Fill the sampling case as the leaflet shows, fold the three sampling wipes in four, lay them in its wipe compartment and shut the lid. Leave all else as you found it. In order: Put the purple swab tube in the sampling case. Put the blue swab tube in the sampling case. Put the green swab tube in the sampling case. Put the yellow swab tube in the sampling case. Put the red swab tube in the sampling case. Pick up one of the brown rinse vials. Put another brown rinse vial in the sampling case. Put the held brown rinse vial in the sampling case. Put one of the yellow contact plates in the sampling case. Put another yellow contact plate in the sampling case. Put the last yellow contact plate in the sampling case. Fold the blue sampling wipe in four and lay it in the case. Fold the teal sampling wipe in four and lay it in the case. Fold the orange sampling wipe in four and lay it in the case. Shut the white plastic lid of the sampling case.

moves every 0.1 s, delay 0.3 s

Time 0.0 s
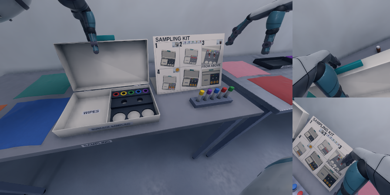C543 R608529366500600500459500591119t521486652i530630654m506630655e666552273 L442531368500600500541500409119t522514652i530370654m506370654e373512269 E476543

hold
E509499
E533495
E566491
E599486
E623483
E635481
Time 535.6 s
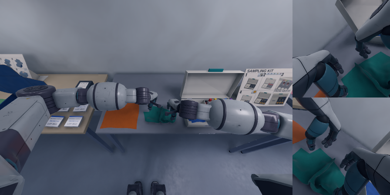C550 R544654342500600501499499600072t521512653i530604655m506604654e651580274 L510652357500600500459500409042t521473653i530411655m506411655e385583316 E500550

R499508500 L499500500
R500507500e499500502 L499500500500501500500
R500506500
R500504500
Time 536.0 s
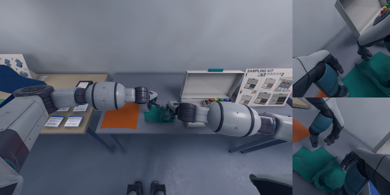C550 R543658341500600500500500600072t521512653i530604655m506604654e650583274 L510652357500600500457500410042t521473653i530411655m506411655e383583315 E500550

hold
hold
hold
hold
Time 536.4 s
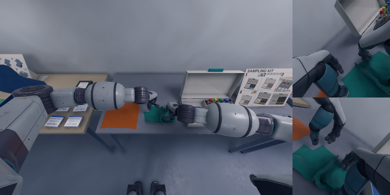C550 R543660340500600501500499600072t521512653i530604655m506604654e650583274 L509652357500600500456500410042t521473653i530411655m506411655e383582315 E500550

R500501500
R500502500
R500502500
R500502500
R500503500
R500503500
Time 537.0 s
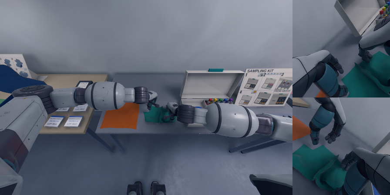C550 R543661340500600500500500600072t521512653i530604655m506604654e650583274 L509652357500600500456500410042t521473653i530411655m506411655e383582315 E500550

R500502500
R500502500
R500503500
R500503500
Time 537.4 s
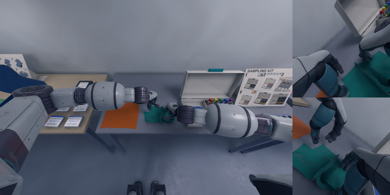C550 R543662340500600500500500600072t521512653i530604655m506604654e650583274 L509652357500600500456500410042t521473653i530411655m506411655e383582315 E500550

R500502500
R500503500
L500500501
R500503500499500500500t501500500
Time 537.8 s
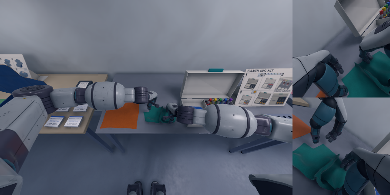C550 R543662341500600501500499600072t521512653i530604655m506604654e650584274 L509652357500600500456500410042t521473653i530411655m506411655e383582315 E500550

Ri500501500m500501501
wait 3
R500500500m500502501
hold
R499498500
R498494500
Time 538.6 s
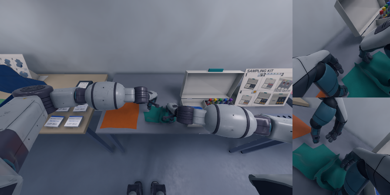C550 R543662341500600501500499600072t521512653i530604655m506604654e650584274 L509652357500600500456500410042t521473653i530411655m506411655e383582315 E500550

R497491500
R496492501m500499499
R495497504
R495501506
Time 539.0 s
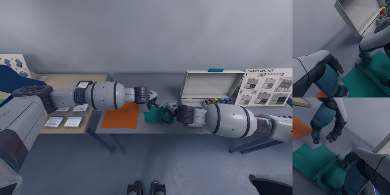C550 R542660341500600500500500600073t522512653i530605655m506605655e649583275 L509652357500600500456500410042t521473653i530411655m506411655e383582315 E500550

R497505504
R499507502
R500506500
R500504499
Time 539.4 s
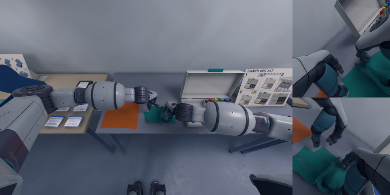C550 R540660342500600500500500600072t522512653i530605655m506604654e648584277 L509652357500600500456500410042t521473653i530411655m506411655e383582315 E500550

hold
hold
hold
R500501500
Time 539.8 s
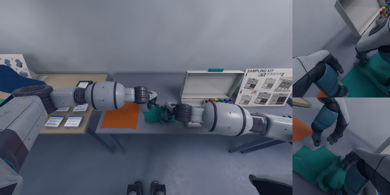C550 R540662342500600500500500600072t522512653i530605655m506604654e647585277 L509652357500600500456500410042t521473653i530411655m506411655e383582315 E500550

R500502500
R500503500
R500503500
R500503500
hold
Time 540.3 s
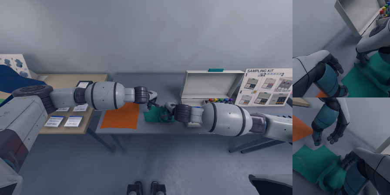C550 R540662342500600500500500600072t522512653i530605655m506604654e647586277 L509652357500600500456500410042t521473653i530411655m506411655e383582315 E500550

R500503500i500499500
hold
Rm500501501
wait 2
Rt500497500i500503500m500505501
R500503502t500492500i500508500m500509501
R500503503t500487500i500512500m500514501
R500503504t500483500i500511500m500518501
R500503504i500510500m500521500
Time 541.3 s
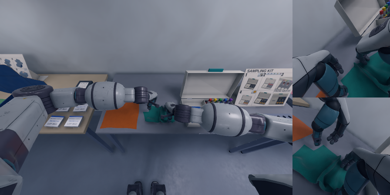C550 R540662343500600501500499600077t521509653i530607655m506606654e647586277 L509652357500600500456500410042t521473653i530411655m506411655e383582315 E500550

R501503504t500491500i500509500m500521499
R501503504i500507500m501516498
R501502504
R501502504m501502499
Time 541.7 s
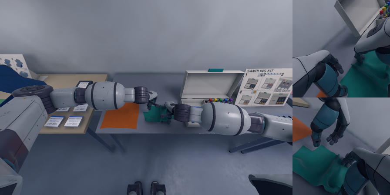C550 R540663344500600501500499600113t521492653i530621655m506629654e647586277 L509652357500600500456500410042t521473653i530411655m506411655e383582315 E500550

R501502504t500501500m500496500
R500502503t500502500i500499500m499495501
R500502503t500507502i500495501m499492502
R500503503t500513503i500491502m500491502
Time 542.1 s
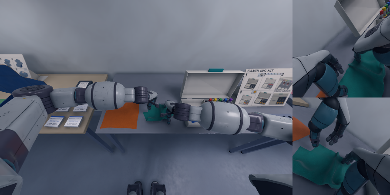C550 R540663346500600501500499600119t521490653i530625655m507636653e647586278 L509652357500600500456500410042t521473653i530411655m506411655e383582315 E500550

R501503503t500499500i500501500m500491501
R501504502t500495499i500504499m500492501
R501504501t500492498i500506499m500494501
Rt500494498i500504499m500495501
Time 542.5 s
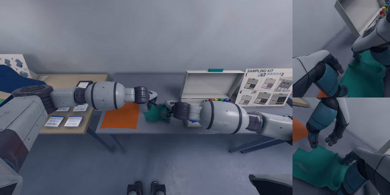C550 R540663347500600501500499600107t521497655i530620656m506629654e646586278 L509652357500600500456500410042t521473653i530411655m506411655e383582315 E500550

Rt501497499i500501500m500495501 L500500500
R500503499t501500500i500498500
hold
Rt500502500
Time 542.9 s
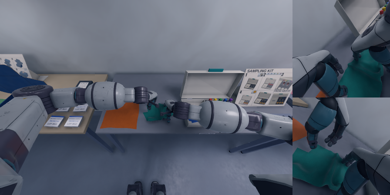C550 R540663348500600502500498600116t521489653i530625655m506626654e646586278 L509652357500600500456500410042t521473653i530411655m506411655e383582315 E500550

Rt500502500
Ri500505498m499497501
Rt500503500m500496500 Lt500498500i500502500m500502500
R501503499t500506500i500502498m500494500
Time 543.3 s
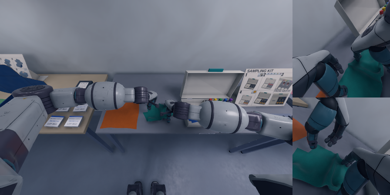C550 R540663348500600502500498600111t522491653i530621656m506624654e646586278 L509652357500600500456500410042t521473653i530411655m506411655e383582315 E500550

R501502499t500509500i500498498m500491500
R501500499t500511500i500495498m500489500 L500500501500499500500
R500497500t500511500m500488500 L500500501500498500500
R500494500t499511500i500495499m500488500 L500501501500498500500
R500492500t499511500i500493500m500489500 L500501501500497500500
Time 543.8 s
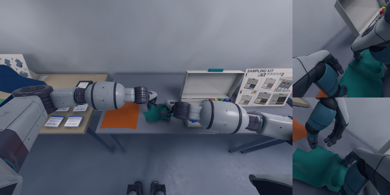C550 R540662347500600501500499600096t522500653i529618655m506616654e646586278 L509652357500600500457500410038t521471653i530413655m506412655e383582315 E500550

R501491500t500512500i500490500m500489500 L499501501500496500500
R501491501t500511500i500489500m500489500 L500501500500496500500
R502491502t500510500i500489500m500488500 L500502501500496501500
R504492504t500509500i500489500m500489500 L499502501500495501500
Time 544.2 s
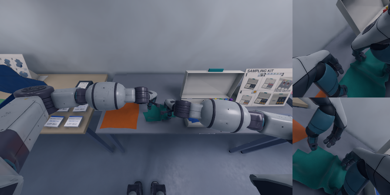C550 R540659347500600500500500600072t521514653i529610654m506602654e647585278 L509652358501600500461500408038t521471653i530413655m506412655e384584315 E500550

R506495506500499501500t500508500i500489500m500496500 L500501501500495500500
R506497507t500506500i500489500m500496500 L500501501500495500500
R507498507500499500500t500501500i500495500 L500501501500494500500
R507499507t500502500i501496500 L500502501500494500500
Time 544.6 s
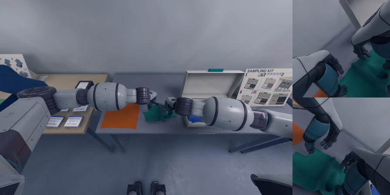C550 R542656349500600500499500600047t521525653i529596654m506589654e648583278 L509653358500600500467500405038t521471653i530413655m506412655e385585315 E500550

R507500507499498500500t500504500i500497500 L500502502500495500500
R507499507t501515497i500490498m500496499 L499501502500495501500
R508498507500499500500t500501500i500498500m500500501 L500501501500495500500
R507499507500499500500t500497501 L500502501500495500500e504501502
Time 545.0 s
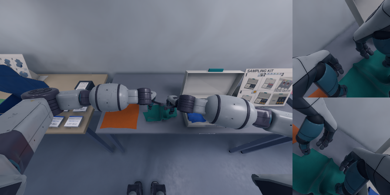C550 R545655352500600499497500600039t521528653i530589654m506587654e649581277 L509653359500600500476500403038t521471653i530413655m506412655e387587315 E500550

R507499507m500502501 L500501501500495500500
R507499507500499500500e503492499 L500500501501496501500
R507500507500499501500e503493499 L500501501500497501500
R506499506500499501500 L500501501500497500500
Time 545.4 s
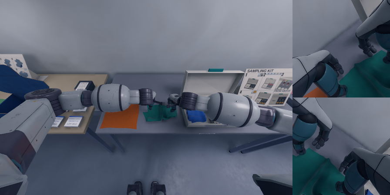C550 R548654355500600499496501600036t521530653i530586654m506587655e651579276 L509653359500600500483500401038t521471653i530413655m506412655e389588316 E500550

R505500504500499500500 L499502500500497500500
R503498504500499500500
R502499503 L500500500500499500500
L500501500
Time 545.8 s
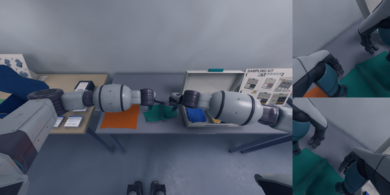C550 R551654358499600499494501600037t521529654i530587654m506587655e652576275 L509654360500600500488500401038t521471653i530413655m506412655e390589316 E500550

hold
hold
hold
R500501500500498500500t500499500i500501501m500501500 Lt500501500i500499500m500499500
R500501500500496500500t500497500i500503501m500502500
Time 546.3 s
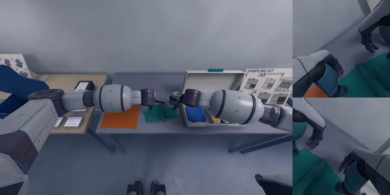C550 R551654358499600499494501600037t521529654i530587654m506587655e652576275 L509654360500600500489500401038t521471653i530413655m506412655e391589316 E500550

R500500500500493500500i500502500 L500501500
R500500500500490500500 L499501500500499500500
R500500500500486500500 L499502499
R500500500500484500500 L500502499
R499500500500483501500 L500502499500499500500
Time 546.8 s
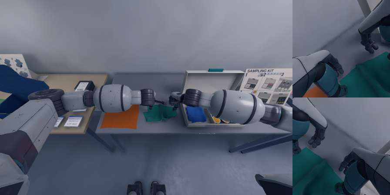C550 R551654358499600499486501599041t521527654i530589655m506589655e653575274 L509654360500600500489500401040t521472653i530412655m506412655e391590316 E500550

R499501500500483501500 L499503500
R499501500500483500500 L499504500500499500500
R499500500500483500500e502488502 L499504499500499500500
R499500500500483501500 L500503499500499500500
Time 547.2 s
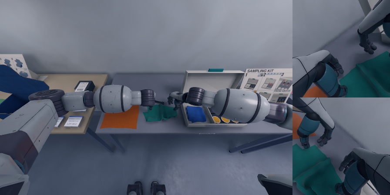C550 R551654358500600499462501593042t521527654i530589655m506589655e655571273 L508655359500600500490500400040t521472653i530412655m506412655e391590316 E500550

R500501501500483501500 L500503500500499500500
R500502500499482501500 L500504500500499500500
R500501500499483500500 L500504500
R499500500500483500500 L500503500
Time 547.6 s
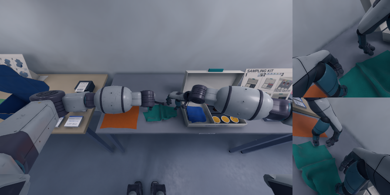C550 R550655359500600500439500580042t521527654i530589655m506589655e655567274 L508657359500600500492500400040t521472653i530412655m506412655e391591316 E500550

R499501500500483500500 L500504499
R500500501500483501500 L500504499
R500501500499483500500 L500504499
R499501500499482500500e495497510 L500503500
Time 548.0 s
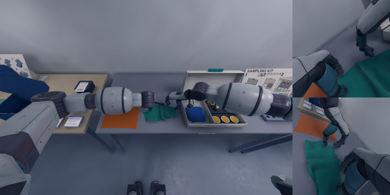C550 R550655358500600500421500561042t521527654i530589655m506589655e655564277 L508658359500600500493500400040t521472653i530412655m506412655e391592315 E500550

R498502500500482500500 L500503500
R499503501500483500500 L499503500
R499504500500484500500 L500504500
R499505500500487500500 L500502500
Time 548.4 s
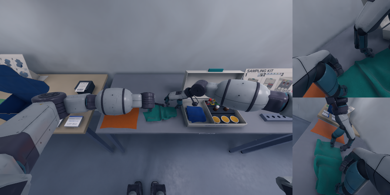C550 R550655359500600500407500538042t521527654i530589655m506589655e653564280 L508660359500600500493500400040t521472653i530412655m506412655e391593315 E500550

R500509500499491500500 L500502500
R500510501499495500500
R500509501 L500501500
R500506500
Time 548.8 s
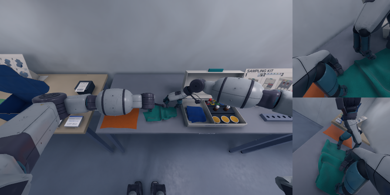C550 R549658359500600500401500517042t521527654i530589655m506589655e650566283 L508661359500600500493500400040t521472653i530412655m506412655e391594314 E500550

R500503500
R500501500
hold
L500501500
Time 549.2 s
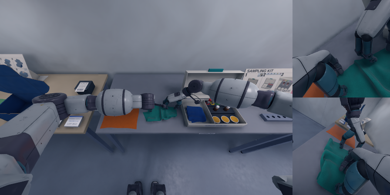C550 R549661359500600500401500514042t521527654i530589655m506589655e649568284 L508661359500600500493500400040t521472653i530412655m506412655e391594314 E500550

hold
hold
hold
R500501500
R500502500 L500501500
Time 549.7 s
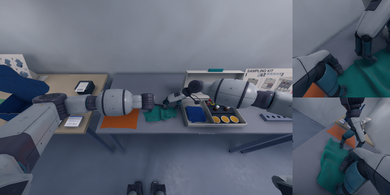C550 R549661359500600500401500514042t521527654i530589655m506589655e649568284 L508662359500600500493500400040t521472653i530412655m506412655e391594314 E500550

R500502500 L500503500
R500502501 L500503500
R500503501 L500503500
R500503500
Rm500501500 L500503500
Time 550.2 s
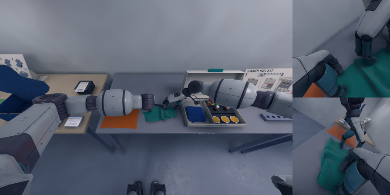C550 R549662359500600500401500514042t521527654i530589655m506589655e649568284 L508662359500600500493500400040t521472653i530412655m506412655e391595314 E500550

R501503500
hold
Rm500501500
R500502500
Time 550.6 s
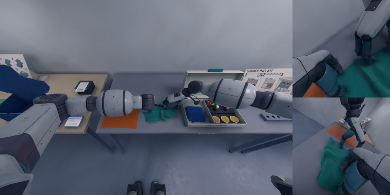C550 R549662360500600500401500514042t521527654i530589654m506589655e649569285 L508663359500600500493500400040t521472653i530412655m506412655e392595314 E500550

Lt500501500i500500499
Ri500501501
Lt501501500
Rt500500499i500501500
Ri500502500
Li500500501
hold
R501502500500500501500 L500502501500500500500
Rt500500501 Lt501502501
L500502500
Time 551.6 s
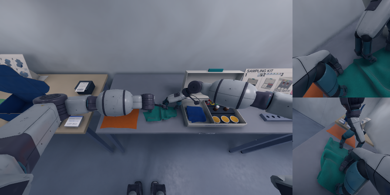C550 R549662359499600500401499514042t521527653i530589654m506590655e649569285 L508663359500600500493500400040t521472653i530412655m506412655e392595314 E500550

R500503500
Lt501501500
hold
hold
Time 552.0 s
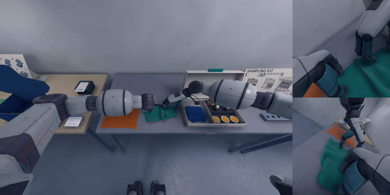C550 R549662359498600500401498514042t522527653i530590655m506590655e649569284 L508663359500600499493499400040t521472654i530412655m506412655e391595314 E500550

Li501499499
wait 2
Lt500501500
Rt499499500i501500500 Li499500501
L500502501499500500500
R500502499
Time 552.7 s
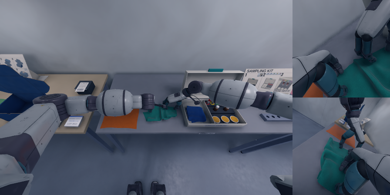C550 R549662359499600500401499514042t522527653i530590655m506590655e649569284 L508663359500600499493499400040t522472653i531411654m506412655e392595314 E500550

Rt500504500i500496500m500496500 L500503500499500501500t500497500i500502500m500504500
R500503500t500505500i499495500m500495500 Lt500495500i500505500m500505500
Ri499495500m500495500 L500502500m500505500
Rt500505500i500494500m500495500 Lt500496500i500505500m500505500
Rt500505500i500495500m500495500 L500503500t500496500i500505500m500505500
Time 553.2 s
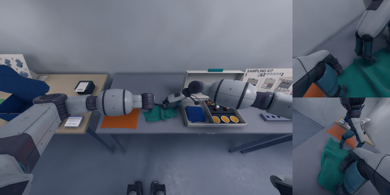C550 R549662359499600500401499514040t521528653i530588655m506588655e649569284 L508663359500600498493498400038t522472653i530412655m506413655e392595314 E500550

Rt500505500i500494500m500495500 Lt500496500i500505500m500505500
Rt500506500i500494500m500495500 Lt500496500i500505500m500505500
Rt500506500i500494500m500495500 Lt500496500i500505500m500505500
Rt500506500i500494500m500495500 Lt500496500i500505500m500505500
